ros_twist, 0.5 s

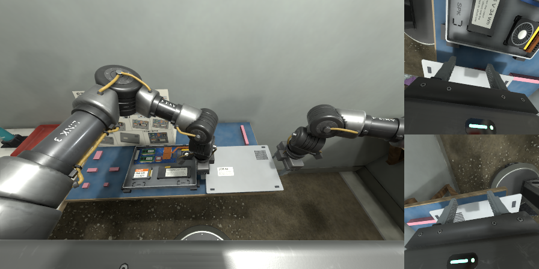R 426 -344 64, 6 3 -100, -100 -4 -6, 68. L 412 -4 62, 7 -2 -100, 100 4 7, 70. Base. Head 0 50. Camera 127 0 642, 64 0 -77, 0 -100 0

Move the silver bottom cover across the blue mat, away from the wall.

right_twist: {linear: {x: -0.113, y: -0.015, z: -0.014}, angular: {x: -0.01, y: -0.05, z: 0.00}}
right_gripper: {position: 0.068}
left_twist: {linear: {x: -0.111, y: -0.017, z: -0.017}, angular: {x: -0.01, y: -0.04, z: 0.00}}
left_gripper: {position: 0.069}
cmd_vel: {linear: {x: 0.000, y: 0.000}, angular: {z: 0.000}}
head: {pan: 0.00, tilt: 0.00}
